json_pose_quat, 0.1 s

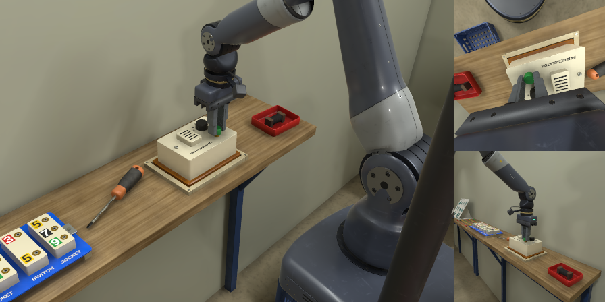R 511 32 99, 1 1 -100, -13 99 0, 20. Base. Camera -242 671 720, 61 -55 -57, -64 -76 4
{"arm": {"position": [0.511, 0.032, 0.099], "rotation": [0.004, -0.066, 0.998, 0.003], "gripper": 0.020}, "base": [0.000, 0.000, 0.000]}

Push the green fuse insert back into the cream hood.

{"arm": {"position": [0.511, 0.032, 0.093], "rotation": [0.003, -0.066, 0.998, 0.001], "gripper": 0.000}}
